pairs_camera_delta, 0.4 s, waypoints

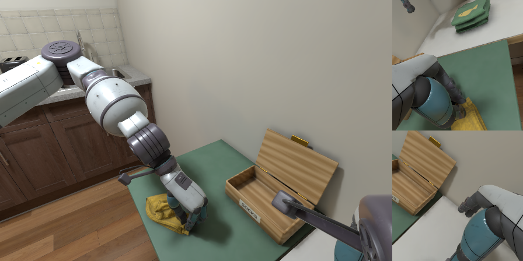R 230 216 299, 3 86 51, 75 -36 55, 119, tips 21 -14 152, 30 130 154, 6 130 155. L -20 259 555, 4 86 51, -88 -21 42, 0, tips 22 -42 153, 31 -61 154, 9 -59 154. Camera 1352, -3 -86 -51

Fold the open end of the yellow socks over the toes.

R: position x=+0 y=-1 z=+0 | L: position x=-36 y=-52 z=+3 rotation rx=-5.2 ry=+10.1 rz=-2.8 thumb thumb_x=+4 thumb_y=-37 thumb_z=-16 index index_x=-3 index_y=+25 index_z=-13 middle middle_x=-2 middle_y=+11 middle_z=-6
